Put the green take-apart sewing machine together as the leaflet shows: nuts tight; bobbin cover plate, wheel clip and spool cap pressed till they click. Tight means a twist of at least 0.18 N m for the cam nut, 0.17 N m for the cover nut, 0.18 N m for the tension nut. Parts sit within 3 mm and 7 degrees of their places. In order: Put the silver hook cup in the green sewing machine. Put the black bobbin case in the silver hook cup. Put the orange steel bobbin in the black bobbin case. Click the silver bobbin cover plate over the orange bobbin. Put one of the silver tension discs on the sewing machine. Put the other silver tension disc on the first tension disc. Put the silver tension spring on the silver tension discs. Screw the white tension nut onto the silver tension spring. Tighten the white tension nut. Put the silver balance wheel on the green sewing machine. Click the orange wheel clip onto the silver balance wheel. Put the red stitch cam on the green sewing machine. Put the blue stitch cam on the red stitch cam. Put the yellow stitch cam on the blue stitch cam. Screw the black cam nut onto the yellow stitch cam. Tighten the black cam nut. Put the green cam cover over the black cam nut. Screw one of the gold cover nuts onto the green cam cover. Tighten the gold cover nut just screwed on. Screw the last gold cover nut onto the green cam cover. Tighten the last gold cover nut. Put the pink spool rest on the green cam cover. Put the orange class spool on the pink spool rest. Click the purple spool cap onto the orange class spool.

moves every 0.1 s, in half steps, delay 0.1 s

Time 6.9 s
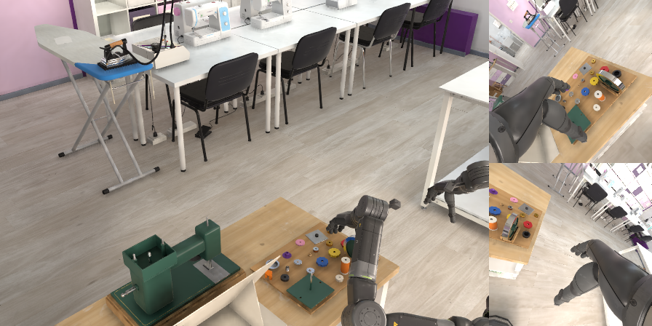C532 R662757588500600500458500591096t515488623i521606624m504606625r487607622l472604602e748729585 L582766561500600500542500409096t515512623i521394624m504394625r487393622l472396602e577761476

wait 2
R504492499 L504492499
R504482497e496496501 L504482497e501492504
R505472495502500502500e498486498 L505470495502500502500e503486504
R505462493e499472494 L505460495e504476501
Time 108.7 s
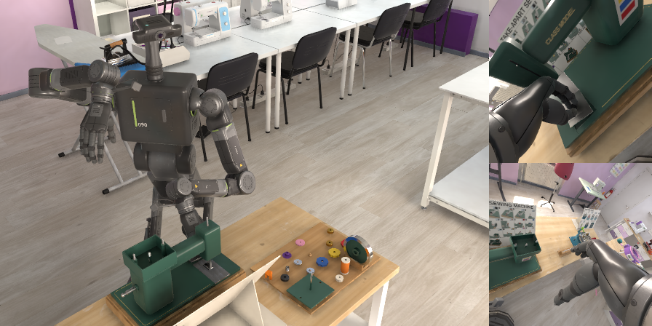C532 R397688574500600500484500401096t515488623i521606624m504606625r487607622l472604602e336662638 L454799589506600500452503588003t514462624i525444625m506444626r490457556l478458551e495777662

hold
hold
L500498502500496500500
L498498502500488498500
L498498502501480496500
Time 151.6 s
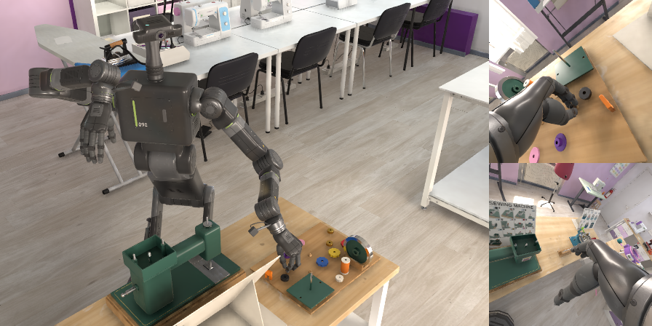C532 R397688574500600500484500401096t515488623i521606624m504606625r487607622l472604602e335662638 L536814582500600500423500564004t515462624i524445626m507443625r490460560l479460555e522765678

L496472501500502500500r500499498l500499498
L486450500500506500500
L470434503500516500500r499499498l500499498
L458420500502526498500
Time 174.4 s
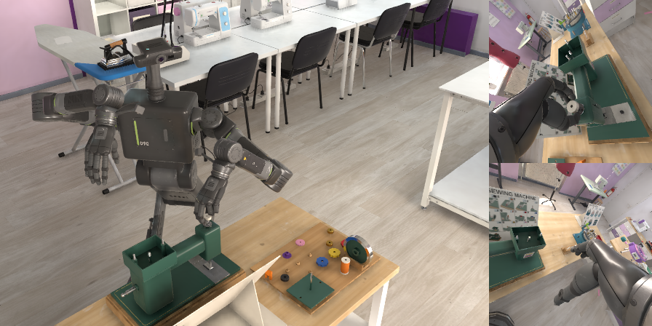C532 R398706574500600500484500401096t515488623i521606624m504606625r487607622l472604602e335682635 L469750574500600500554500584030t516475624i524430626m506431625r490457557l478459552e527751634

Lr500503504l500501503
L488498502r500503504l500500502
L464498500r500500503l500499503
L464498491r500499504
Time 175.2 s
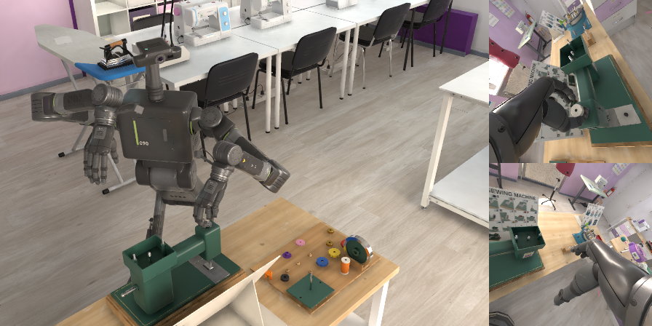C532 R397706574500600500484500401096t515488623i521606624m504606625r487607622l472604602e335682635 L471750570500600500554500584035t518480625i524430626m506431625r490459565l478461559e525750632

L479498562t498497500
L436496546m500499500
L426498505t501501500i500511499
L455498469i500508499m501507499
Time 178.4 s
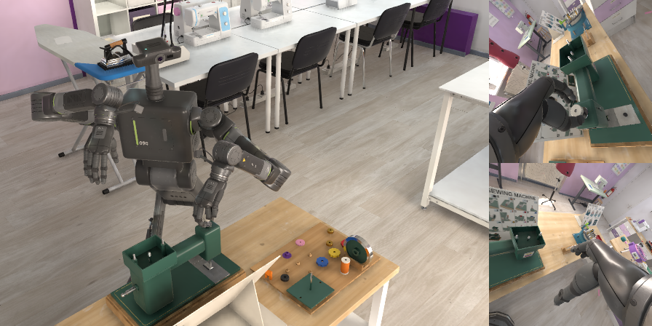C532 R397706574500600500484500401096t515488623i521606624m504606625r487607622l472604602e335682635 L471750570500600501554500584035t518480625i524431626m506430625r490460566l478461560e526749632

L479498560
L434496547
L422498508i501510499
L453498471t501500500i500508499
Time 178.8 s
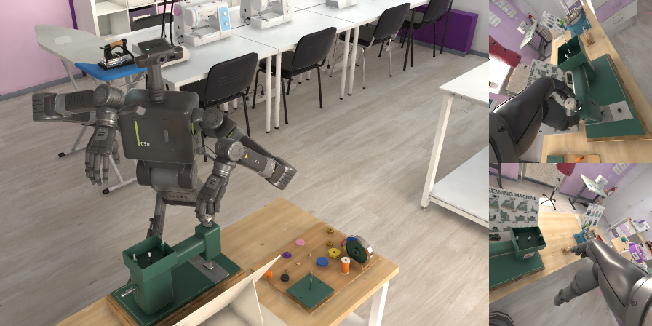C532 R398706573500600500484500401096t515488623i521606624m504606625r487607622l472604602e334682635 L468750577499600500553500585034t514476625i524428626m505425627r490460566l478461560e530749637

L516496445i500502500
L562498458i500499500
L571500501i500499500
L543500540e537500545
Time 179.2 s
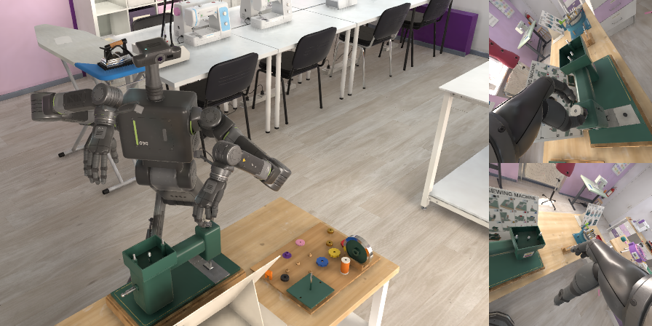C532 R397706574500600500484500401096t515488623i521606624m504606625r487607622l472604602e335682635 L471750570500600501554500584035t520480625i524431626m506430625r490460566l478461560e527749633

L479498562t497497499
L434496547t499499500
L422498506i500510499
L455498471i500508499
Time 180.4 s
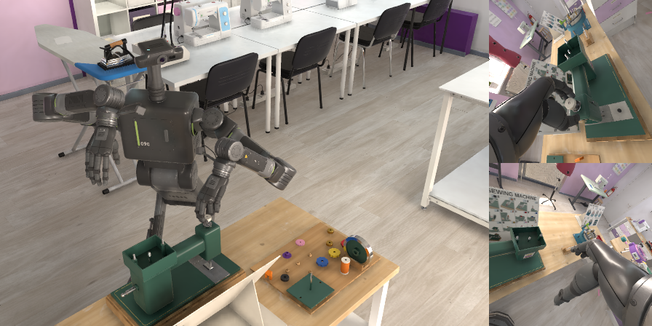C532 R398706573500600500484500401096t515488623i521606624m504606625r487607622l472604602e334682635 L468751577499600500553501585034t515476625i524428626m505425627r490460566l478461560e530749636

L518496445i500502500
L563498460i499500500
L571500503i500499500
L541500540i500499500
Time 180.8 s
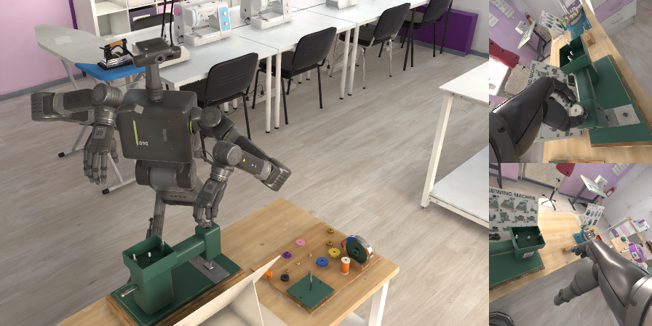C532 R397706574500600500484500401096t515488623i521606624m504606625r487607622l472604602e335682635 L471750570500600501554500584034t519480625i524431626m506430625r490460566l478461560e527749633

L479498562t498498499
L434496547
L424498506i501510499
L453498469i500508498
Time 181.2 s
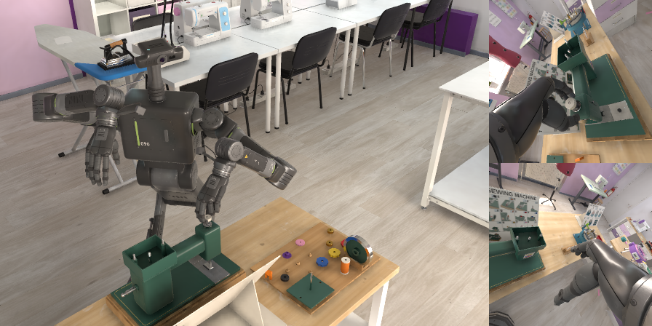C532 R398706573500600500484500401096t515488623i521606624m504606625r487607622l472604602e334682635 L468751577499600500553500585034t515476624i524428626m505425627r490460566l478461560e530749637

L518496447i500502499
L555498449i500499500
L550500468
Lt492493500
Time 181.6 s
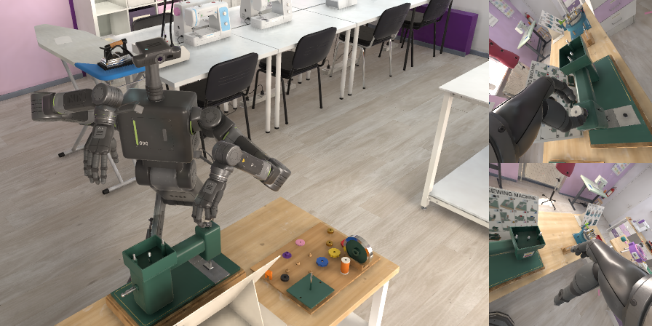C532 R397706574501600500484500401096t515488623i521606624m504606625r487607622l472604602e335682635 L468750570500600501554499584037t525483625i524431625m506430625r490460566l478461560e526749632

Lt495494500
L496496501t499498500
L497494507t499500500
L510496527
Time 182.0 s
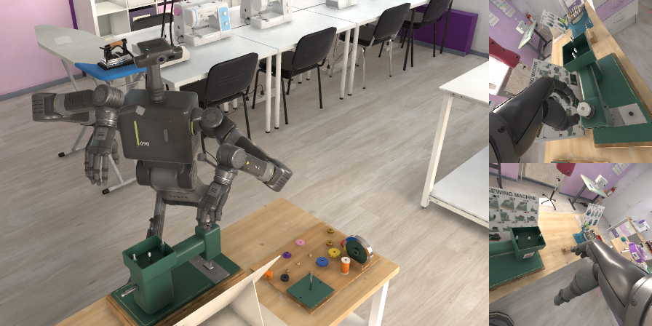C532 R398706573500600500484500401096t515488623i521606624m504606625r487607622l472604602e335682635 L472751567499600501554500584030t515475625i524430625m506431625r490460566l478461560e527749632

L526498551
L500498563
L455498560
L425498526i500507499
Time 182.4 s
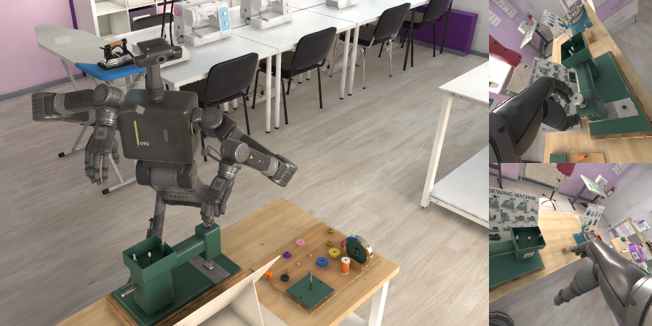C532 R398706574500600500484500401096t515488623i521606624m504606625r487607622l472604602e335682635 L473750575499600499553501585035t515476624i523421626m506431625r490460566l478461560e532748638

L431498486i500512499
L479496457m502507498
L540496447i500501500m501501499
L570498479
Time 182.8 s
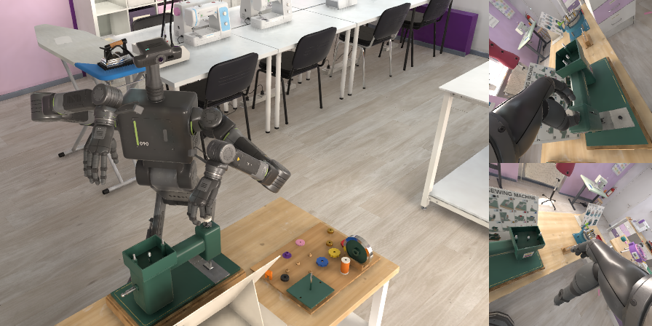C532 R396706574501600500484500401096t515488623i521606624m504606625r487607622l472604602e334682636 L465750572500600501554500584032t519479625i523432625m506431625r490460566l478461560e526749631

L566500522t492496499m500499500
L514500552t491494499i500499500
L455498560t498498500
L425498528
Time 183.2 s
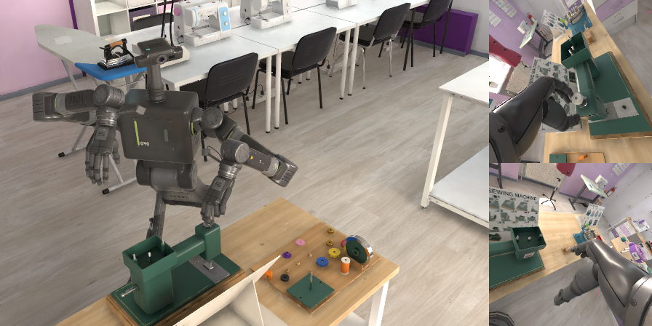C532 R398706574500600500484500401096t515488623i521606624m504606625r487607622l472604602e335682635 L475750574499600500553501585034t515476624i523425626m506430625r490460566l478461560e532748638

L425498489i503512499
L468496462i501508499m503503500
L538494448i500502500
L572500479t501500500i500499500m500501500
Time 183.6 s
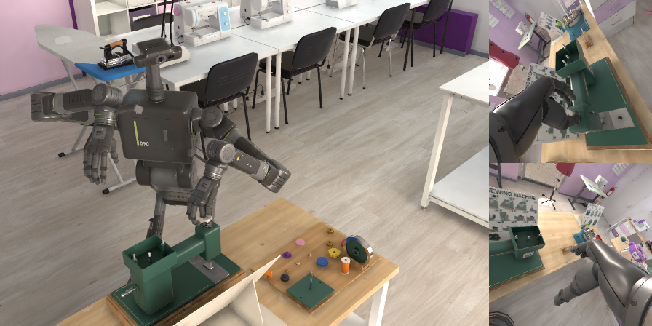C532 R396706574501600500484500401096t515488623i521606624m504606625r487607622l472604602e334682636 L464750572500600500554500584031t518477625i524432625m506430625r490460566l478461560e526749631

L570502522
L524500549t488497499
L458498557t496499499
L427498525t498500500i499508499
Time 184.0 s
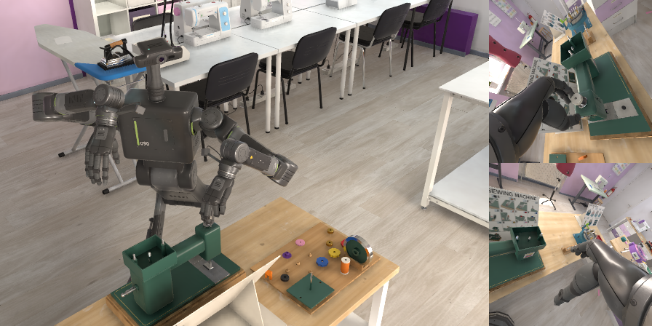C532 R398706573500600500484500401096t515488623i521606624m504606625r487607622l472604602e335682635 L473750575499600500553501585035t516476624i524421626m506431625r490460566l478461560e532748639

L429498487t499500500i500513499m501500500
L472496462
L536496448i500501500
L551500478i500498500
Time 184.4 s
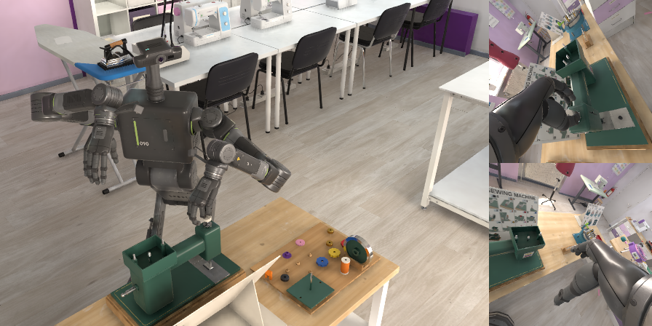C532 R396706574501600500484500401096t515488623i521606624m504606625r487607622l472604602e334682636 L465750572500600501554500584031t519477625i523433625m507430625r490460566l478461560e526749631

L527500516498498500500t492498500
L506500527498486498500t487497500
L499500518500472500500t488498499
L495498507500462500500t496499500
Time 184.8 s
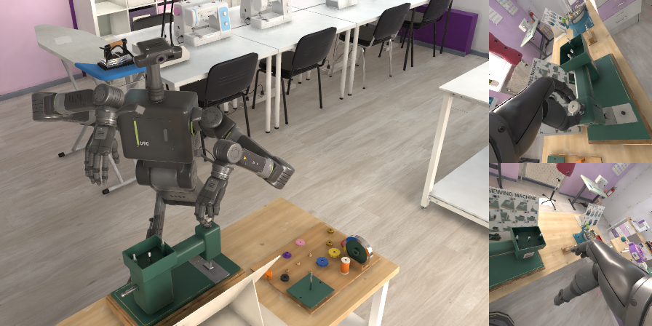C532 R398706574500600500484500401096t515488623i521606624m504606625r487607622l472604602e335682635 L470751573500600500549500587031t517476624i523430625m507430625r490460566l478461560e529748635

L493496505500460500500t499500500
L493494505500460500500
L497496505500458500500
L500498502500458498500e490490485
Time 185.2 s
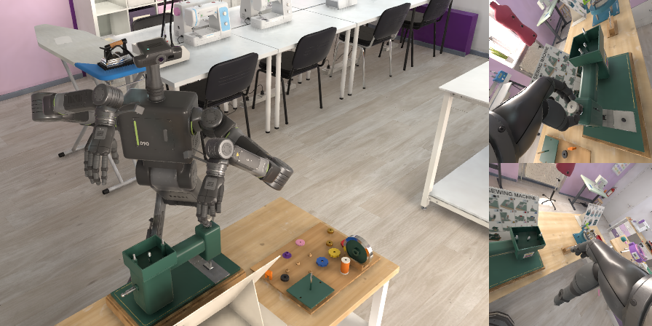C532 R397706574500600500484500401096t515488623i521606624m504606625r487607622l472604602e334682635 L469750574499600500523500597031t515476624i523430625m507430625r490460566l478461560e528748633

L500498502500458498500e498474486
L498496502500460500500e502462488
L496498503500460500500e502460486
L496496503500472500500
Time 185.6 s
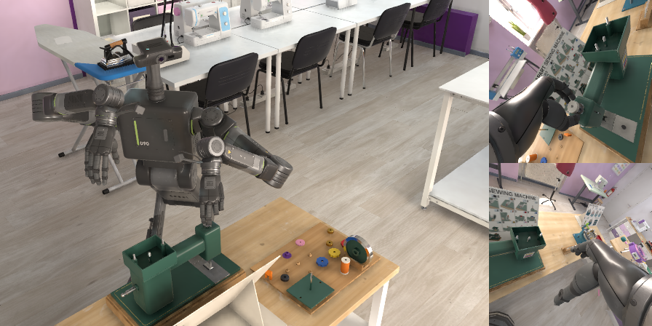C532 R398706574500600500484500401096t515488623i521606624m504606625r487607622l472604602e335682635 L469751574499600500494500600031t515476624i523430625m507430625r490460566l478461560e527744630

L498498502
hold
hold
hold
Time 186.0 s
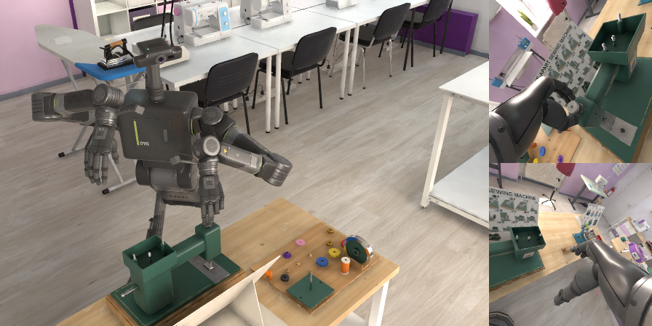C532 R397706574500600500484500401096t515488623i521606624m504606625r487607622l472604602e335682635 L469751574500600500485500599031t515476624i523430625m507430625r490460566l478461560e527741629

Lt500496500i500504500m500504500
Lt500490500i500510500m500510500
Lt501494499i500503499m500503499
Lt500499500i500501500m500501500
Lt501490497i499505499m499505498r500500499l500500499
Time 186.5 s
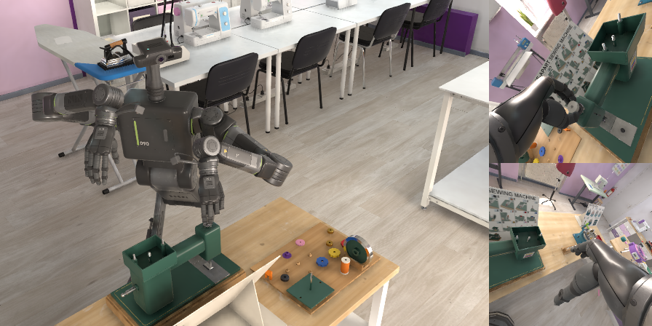C532 R397706574500600500484500401096t515488623i521606624m504606625r487607622l472604602e335682635 L469751574500600500485500599022t515472625i524435625m507435625r490460566l478461560e527741629

Lt502478493i499512497m499512496r500500497l501500497
Lt504467486i498518494m499517493
Li498516494r500500497
Lt503468486i497516494m499516493r500500497l501500498
Ll500500498
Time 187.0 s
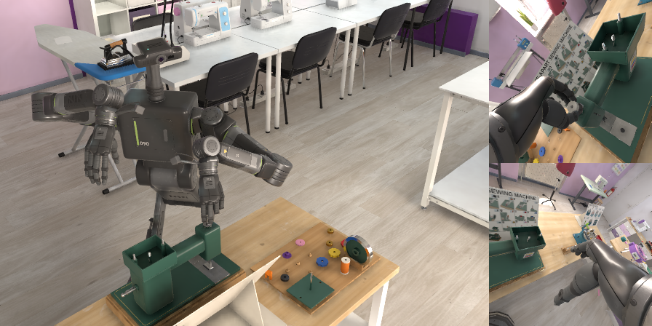C532 R397706574500600500484500401096t515488623i521606624m504606625r487607622l472604602e335682635 L469751574500600500485500599017t516469624i524437625m506437625r490460563l479461557e527741629

Lr500500497l500500498
Lt502469487r500500497l500500498
hold
Lt502471488i498515495m500515494r500499498l500499498
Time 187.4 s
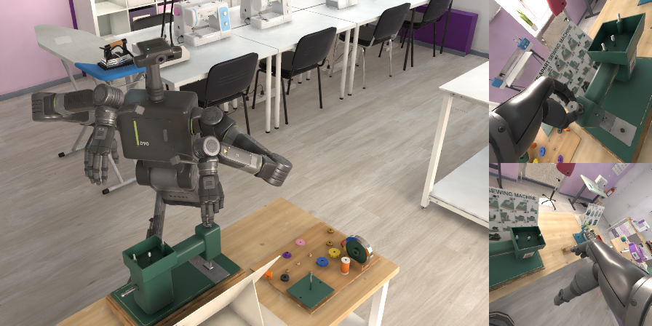C532 R397706574500600500484500401096t515488623i521606624m504606625r487607622l472604602e335682635 L469751574500600500486500599017t515469624i523437625m505437625r490460559l479461554e527741629

L500496502500510500500
L500496502500522500500t502472489i498514495m500514494r500499498l500499498
L498496502500534500500r499499499
L498496502500538500500t500473489m500513494r499499499l500499499
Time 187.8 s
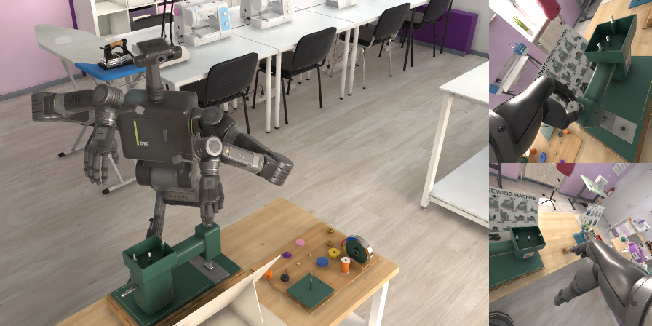C532 R397706574500600500484500401096t515488623i521606624m504606625r487607622l472604602e335682635 L469751574500600500495500600017t517469624i524437625m506437625r491459557l478459552e528741630

L498496502498542500500i498514495l500499499
L498496502498542500500t497474490m500511495r500498499
L496496503500534500500e517490518
L496496503500524500500t494473489
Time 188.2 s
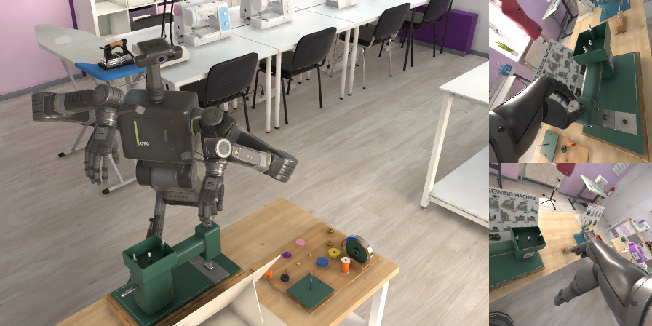C532 R398706574500600500484500401096t515488623i521606624m504606625r487607622l472604602e335682635 L470751574500600500522500598017t520470624i523436625m506439625r490458556l478458551e532741635

L494496503500516500500
L495496505500514500500
L495496505500514500500
L495496505500514502500
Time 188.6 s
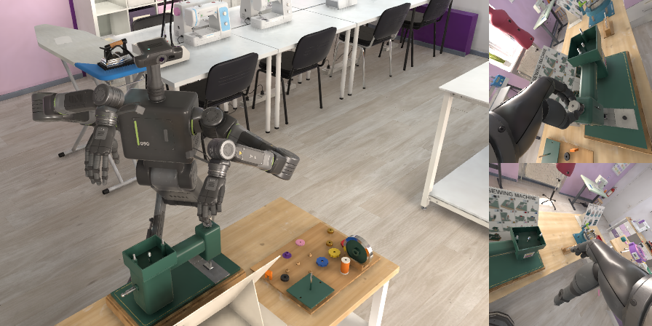C532 R398706574500600500484500401096t515488623i521606624m504606625r487607622l472604602e334682635 L470751573500600500532500595017t518469624i523435626m506439624r490457556l478458551e533739636

L496496503500498500500t494474489i498517494m500508496
hold
hold
hold
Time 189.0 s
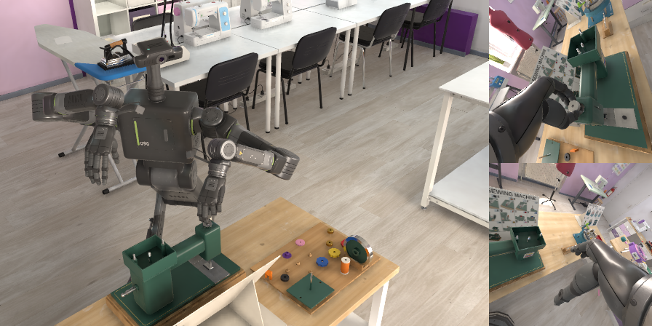C532 R397706574500600500484500401096t515488623i521606624m504606625r487607622l472604602e334682635 L470751573500600500532500595017t517469624i523435625m506440624r490457556l478458551e534739636

hold
Lt496481494i499512497m500506498
Lt499495498i500504499m500502499
Lt500501500i500499500m500499500
Lt500501500i500499500m500499500
Lt499501500i500498500m500498500
Lt499502500i500498500m500497500
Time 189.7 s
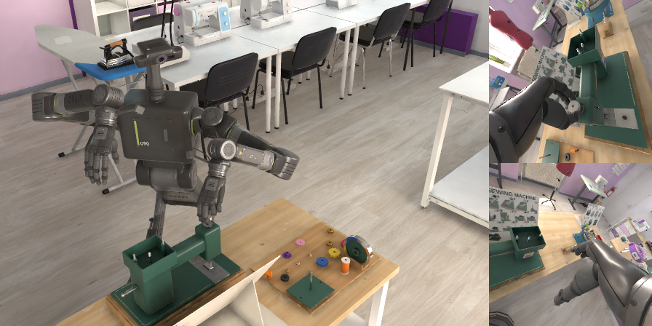C532 R398706574500600500484500401096t515488623i521606624m504606625r487607622l472604602e334682635 L470751573500600500532500595020t517471624i523434626m506438625r490457556l478458551e533739636

L499498504t499506500i500494500m500492500r500501502l500501501
Lt499506500m500490500r500502504l500501504
Li501497500r500501503l500501503
Lt499502500m500497500r500501506l501501505
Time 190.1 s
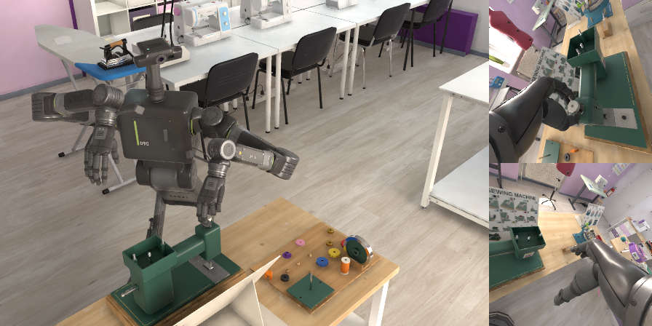C532 R397706574500600500484500401096t515488623i521606624m504606625r487607622l472604602e334682635 L469751574500600500533500595031t516476624i523429626m506431625r490458558l478459552e534739637

Lr500501505
Lr500500504l500500503
L498496502r500500502l500500502
Lr500500502l500500502
